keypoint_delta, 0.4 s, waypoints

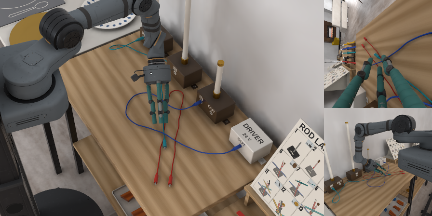R 9 1463 1180, 8 62 -78, -89 39 22, 33. Base. Camera 1523, 1 76 65, 100 -1 0

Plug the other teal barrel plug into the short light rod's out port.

R509511478491500497492500502 B500500500
